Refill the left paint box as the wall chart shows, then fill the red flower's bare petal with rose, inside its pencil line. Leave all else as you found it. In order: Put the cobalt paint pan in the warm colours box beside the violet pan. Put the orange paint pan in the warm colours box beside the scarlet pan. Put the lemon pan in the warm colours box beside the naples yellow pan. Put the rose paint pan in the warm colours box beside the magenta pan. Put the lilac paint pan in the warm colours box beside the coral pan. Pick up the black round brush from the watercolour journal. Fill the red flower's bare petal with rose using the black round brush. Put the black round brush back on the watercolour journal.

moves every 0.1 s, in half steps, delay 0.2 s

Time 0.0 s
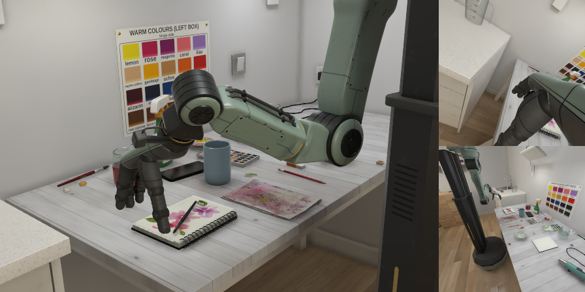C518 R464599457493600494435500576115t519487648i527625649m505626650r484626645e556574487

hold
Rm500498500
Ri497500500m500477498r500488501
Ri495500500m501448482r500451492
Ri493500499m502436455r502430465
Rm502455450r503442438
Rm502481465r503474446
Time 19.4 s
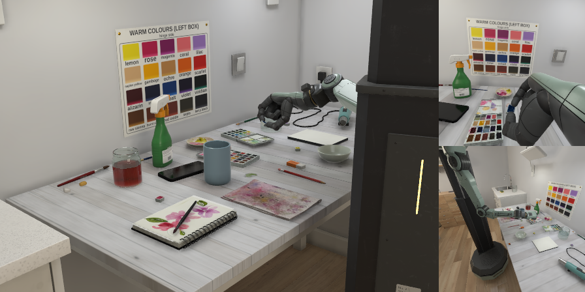C518 R531613643445582488444474578006t523538629i524573631m508553580r487550571e612574548

R442542482527482462500
R454544484529486466500
R468544488527490471500
R482538492521494481500
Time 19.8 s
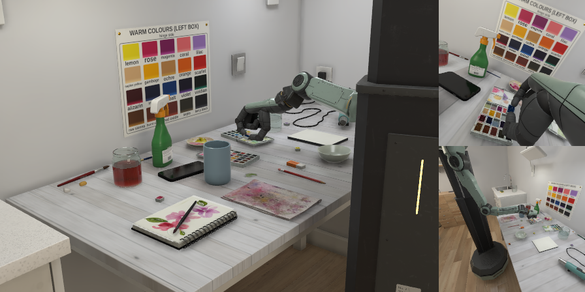C518 R519624639471596500427478565006t523538629i524573631m508553580r487550571e605573550

R491528496514496488500
R496514497
R499502498502500499500
hold
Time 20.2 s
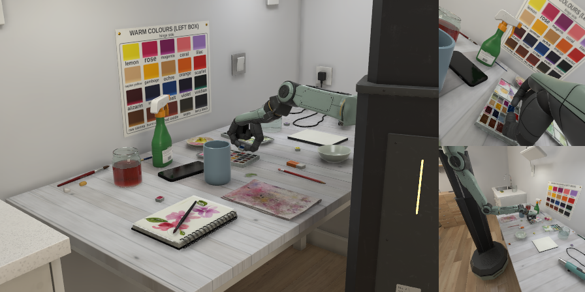C518 R516630639482598510422480560006t523538629i524573631m508553580r487550571e603573549

R500500500
R500504500
R503512496502498499500
R504518495503496496500
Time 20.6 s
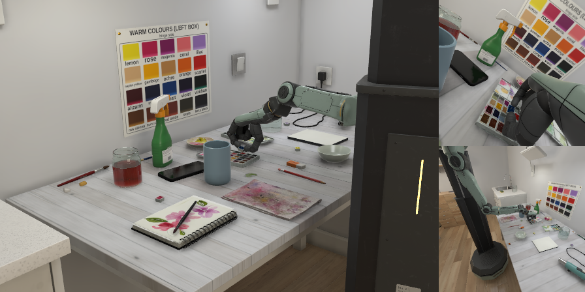C518 R516630639482598510423479560006t523538629i524573631m508553580r487550571e603573549

R504520495503498496500
R501516497
R499512498
R500506500
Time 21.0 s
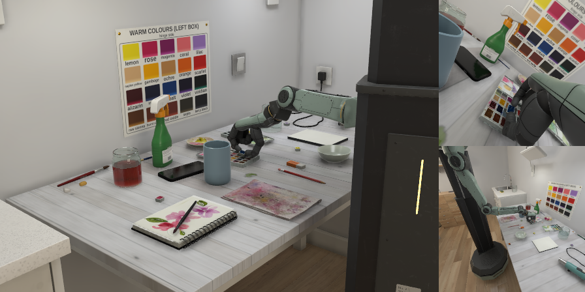C518 R517634638484598511421480558006t523538629i524573631m508553580r487550571e603573548

hold
R501502497
hold
R501500497
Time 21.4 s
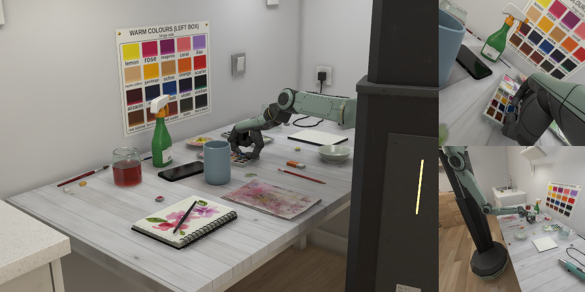C518 R517635638483598511421480558006t523538629i524573631m508553580r487550571e603573548

R501500497497498499500
R501502497495498498500
R502502499492500498500
R500502500489500497500
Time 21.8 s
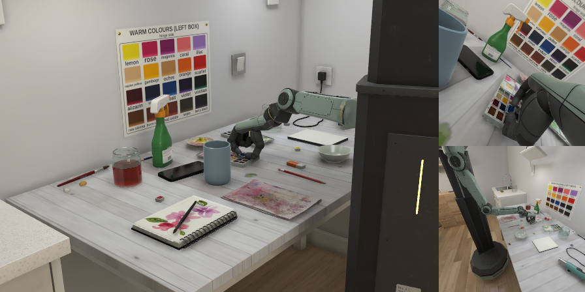C518 R517636637484598509421482558006t523538629i524573631m508553580r487550571e603573549

R499500503487500498500
R499500503485500497500
R499502503479500496500
R500502504477500497500
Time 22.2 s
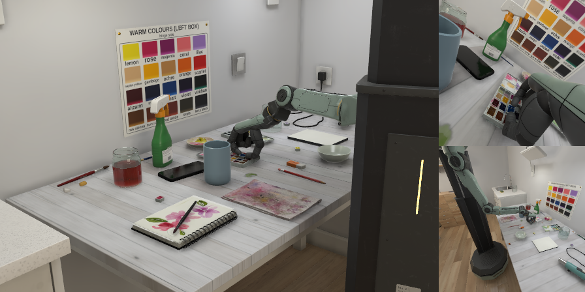C518 R517636637486599500420489560006t523538629i524573631m508553580r487550571e601571553

R500502504479500496500
R500502504482500496500
R499500503t500503498
R500498500497500499500
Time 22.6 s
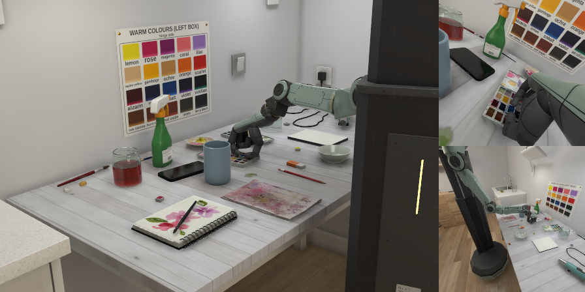C518 R517637637489598484420501560006t523538629i524573631m508553580r487550571e597568560

hold
R500500500
R498496501
R499486503503500501500
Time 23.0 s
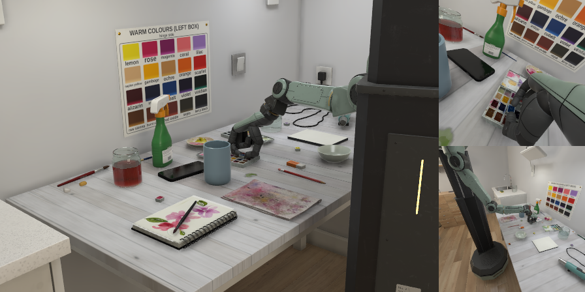C518 R517637637489598483420502560005t523538628i524573631m508553580r487550571e597567561

R501478502508500502500
R502478499515502503500
R502480499522502506500
R502480499527502508500
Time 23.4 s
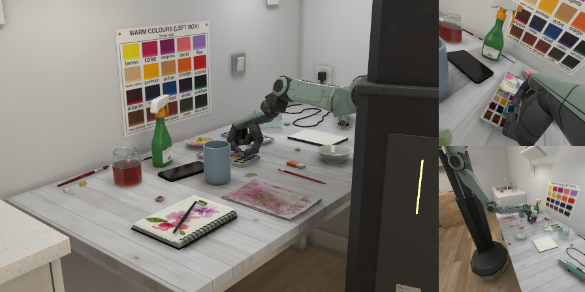C518 R517633638488599489421497561005t523538628i524573631m508553580r487550571e598569558

R501488502527504508500
R501504502520502507500
R501514502512502505500
R501510502505502502500
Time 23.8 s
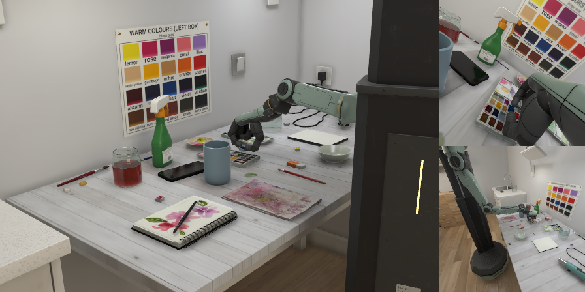C518 R517630639482598507422481560005t523538628i524573631m508553580r487550571e603572550

R501504502503500501500
R500500500
hold
R499500498
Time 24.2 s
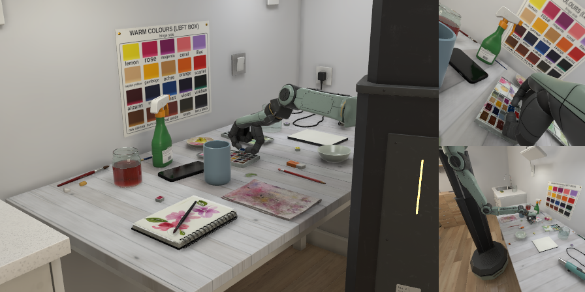C518 R517632639481598510423479560005t523538628i524573631m508553580r487550571e603573549

R500504496504500500500
R501506493508500498500
R500506491510500497500
R499508494511500499500
R501510497
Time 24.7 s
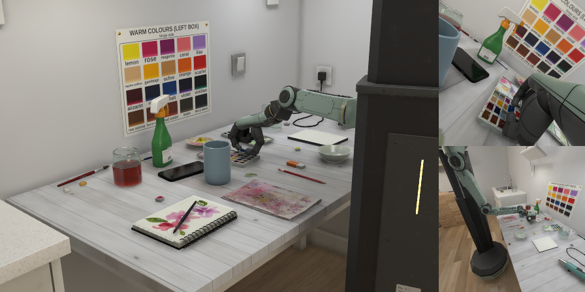C518 R517633638483597515423477559005t523538628i524573631m508553580r487550571e604573547

R499510498504500500500
R500510500502500499500
R502508499
hold
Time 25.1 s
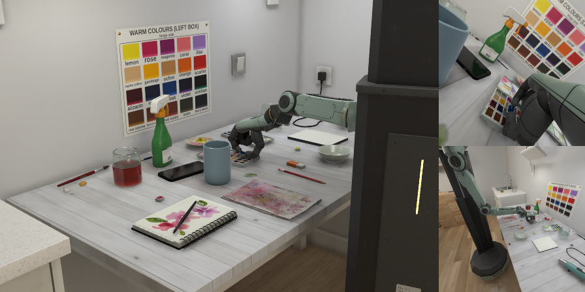C518 R517635638483597519423475558005t523538628i524573631m508553580r487550571e605574545

R501500497
R500500496
hold
R501502497497500499500
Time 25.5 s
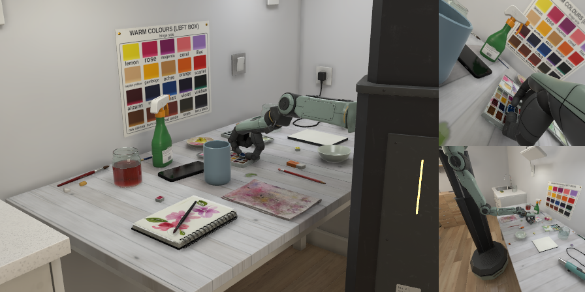C518 R517636637483597519423475558005t523538628i524573631m508553580r487550571e605574545

R501502497493500499500
R500500500490500499500
R500500500489500497500
R499500503487500498500
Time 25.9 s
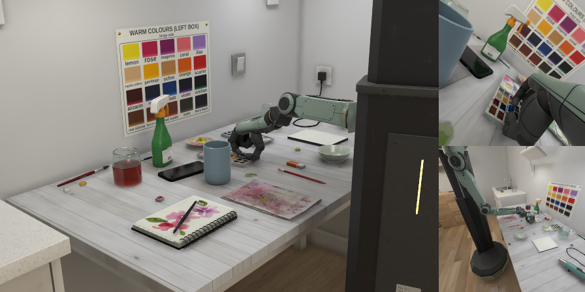C518 R517636636483597515422478559005t523538628i524573631m508553580r487550571e604574546

R499502503485500497500
R499502503482500496500
R500502504479500496500
R500502504477500497500
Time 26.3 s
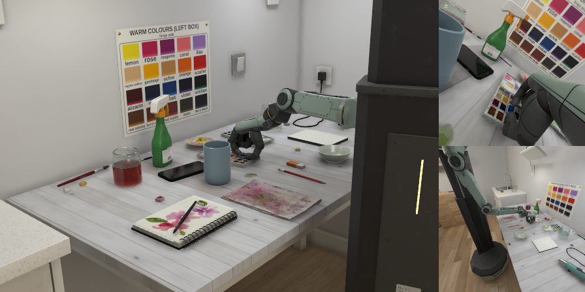C518 R517636636486599505422486561005t522538628i524573631m508553580r487550571e601572551

R498502505480500497500
hold
hold
hold
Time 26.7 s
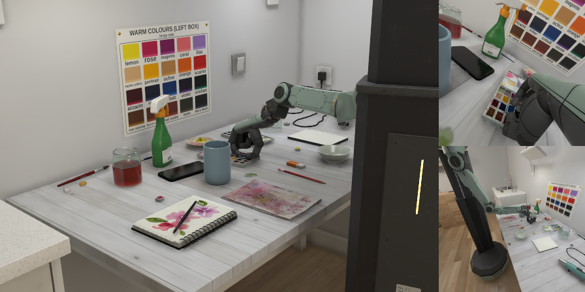C518 R517637637488599490422497562005t522538628i524573631m508553580r487550571e598569557

Rt499502499
Rt500501500i500499500
Rt501500500i500501500
Rt501499500
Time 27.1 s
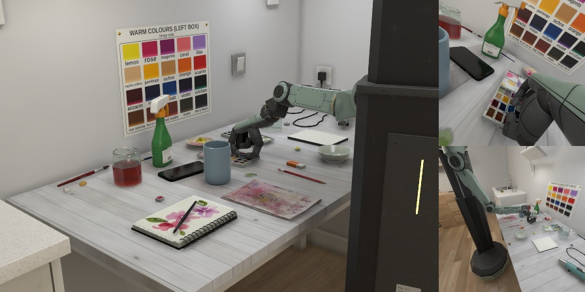C518 R517637637488599490422497562006t522538628i524573631m508553580r487550571e598569557

Rt500499500i500501500
Rt500498500i500501500
Rt500497500i500503500
Rt500496500i500504500
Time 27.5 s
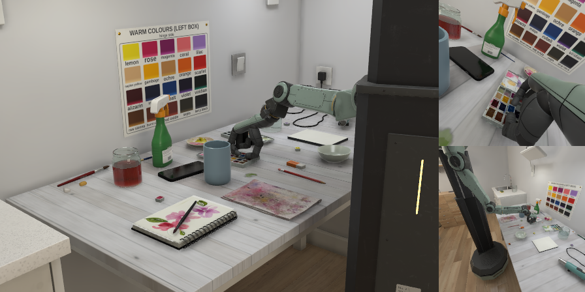C518 R517637637488599490422497562008t523537628i524574631m508553580r487550571e598569557

Rt500498500m500500504r500499504
Rm500500507r500499506
R500498500m500500507r500499506
R504486500m500500505r500499504
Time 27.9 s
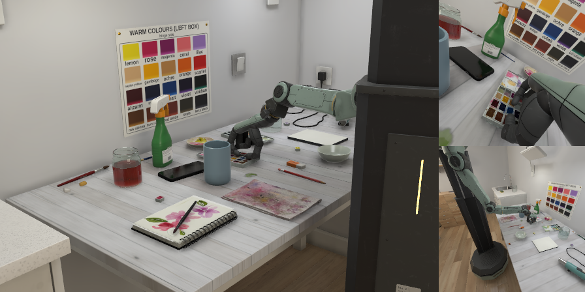C518 R517637637488599490422497562013t523533628i524578631m508552583r487550574e598569557

R508468498503500498500
R524454493510500494500
R541446486520502491500r500500501
R563448481526504490500
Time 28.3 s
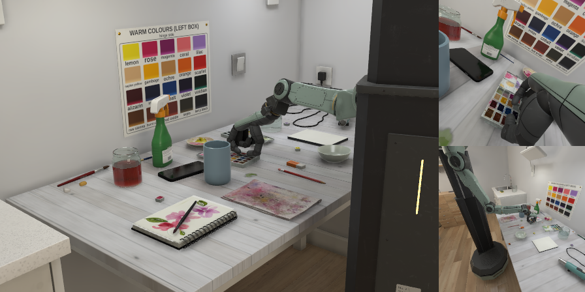C518 R520631636490599494422496562013t523534628i524578631m508552589r487548579e601571554

R583456476529504486500
R596468476529504486500
R602478477525504488500
R606488477521506488500
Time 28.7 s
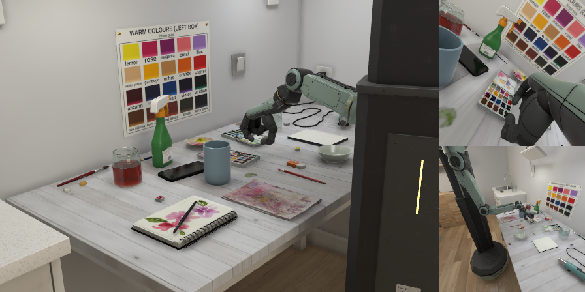C518 R534621633497599513423490563013t523534628i524578631m508552589r487549580e612576537

R604494476515506489500
R605498478509504492500m500500501
R606500480506504494500
R608502481503504496500
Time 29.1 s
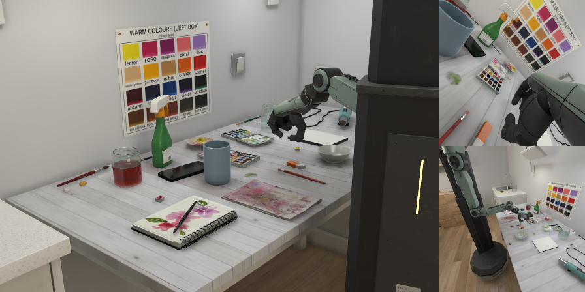C518 R560618628505596528425485564013t523534628i524578631m508552589r487549580e622577521

R608502481499504498500
R602502482494504501500
R596502483490502503500
R591502486488502502500
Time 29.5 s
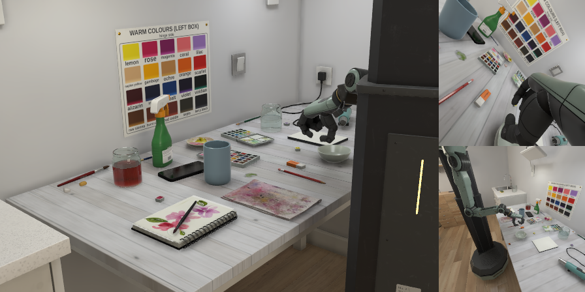C518 R581618624506596528426485566013t523534628i524578631m508552590r487549580e624576508

R587504488484502504500
R585504489482500505500
R585508489480500509500
R586512491476500511500
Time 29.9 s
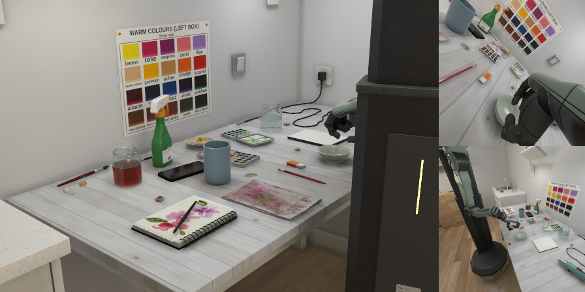C518 R600618621501598519427488568013t523534628i524578631m508552590r487549580e619576509

R587516492474500510500
R587528495472500511500
R578538500473500513500
R551542508478500510500
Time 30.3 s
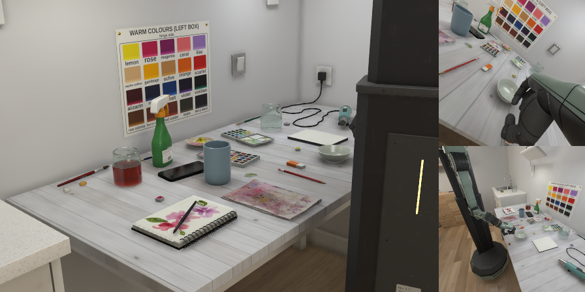C518 R619621618492600502428493569013t523534628i524578631m508552590r487549580e619577522

R522538511485500506500
R506522506492500502500
R501506502
hold
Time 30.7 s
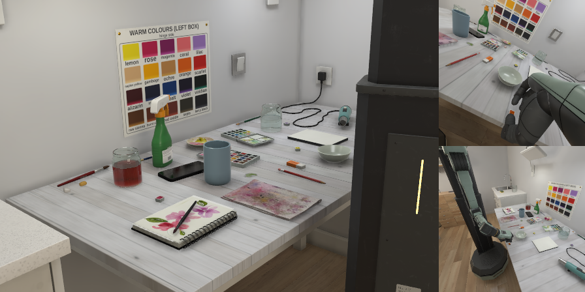C518 R627630619485598488428497570013t523534628i524578631m508552590r487549580e624577531

hold
hold
R498510513
R495520524
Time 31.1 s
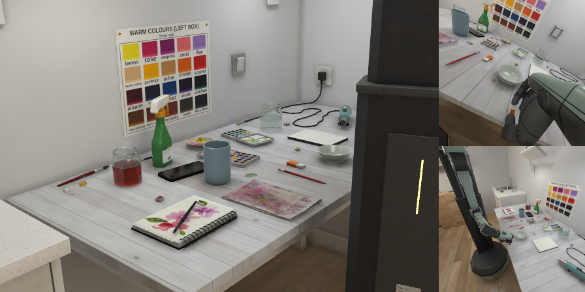C518 R628630619485598488428498570013t523534628i524578631m508552590r487549580e624577531

R494530526499502498500
R495536524
R497530515
R500522504
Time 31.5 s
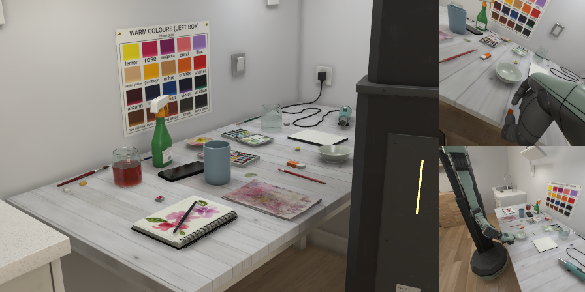C518 R626635623486598487429499570013t523534628i524578631m508552590r487549580e625576535

hold
hold
R500500500
hold
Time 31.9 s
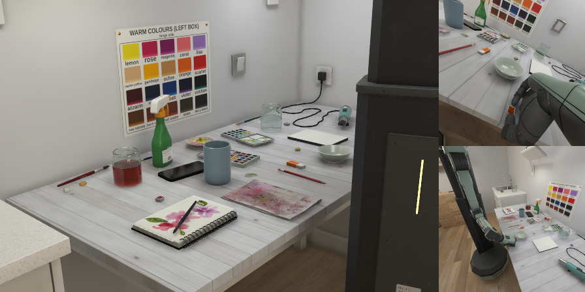C518 R626639625486598487429499570013t523534628i524578631m508552590r487549580e625576536

Rt500501500i500498499
Rt499505500i500494499
Ri500495500
Rt500504500i501495500
Ri500495500
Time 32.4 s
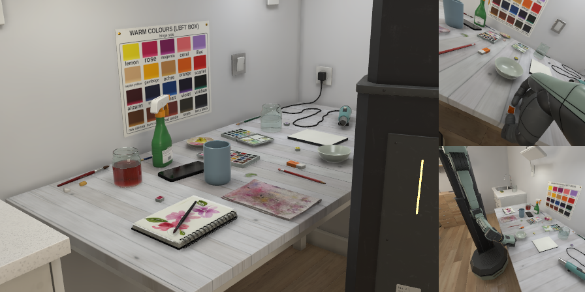C518 R626639625486598488429499570008t522536628i524575630m508552590r487549580e625576536

Ri500495500
Rt500499499i500499499m500500499r500500499
Rt500501499i500499498m500500496r500500497
R500500500r500500496
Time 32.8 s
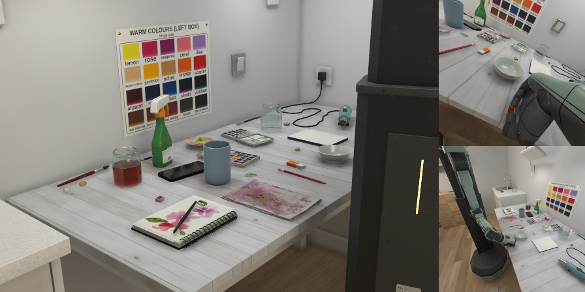C518 R626639625486598488429499570005t522537629i524571631m508552590r487549580e625576536

R498486501t500504499i500497499m500500496
R493470504502500499500t500503499m500500496r500500497
R483460507510500497500m500500496r500500497
R473460508520498491500m500500496r500501497
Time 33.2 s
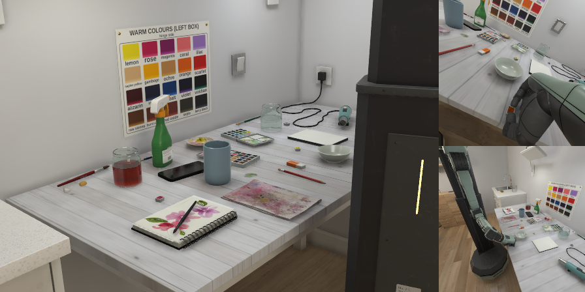C518 R626637625486598488429499570005t522538628i524571630m508553585r487549576e625577535

R461464513530498483500
R451468516538500481500r500501498
R444474518542500481500
R440480520544500480500
